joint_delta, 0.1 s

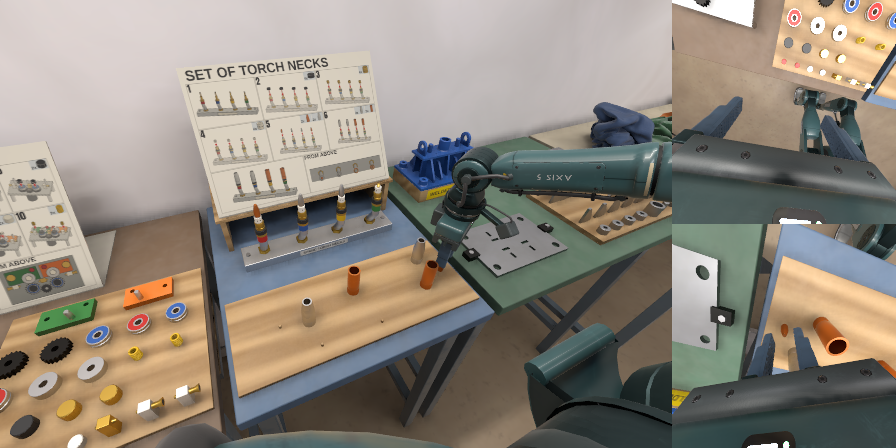R joints 105 76 -124 103 -91 69 -3, 404 -419 852, 0 0 -100, -48 88 0, 28. L joints 5 107 12 124 113 -94 36, 314 364 1067, 0 0 -100, 0 -100 0, 110. Torso joints 376. Base. Head -24 41. Camera 106 -34 1313, 69 -31 -65, -41 -91 0

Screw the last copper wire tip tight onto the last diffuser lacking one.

R469488493489490465505500 L501499499500500499500500 B500500500
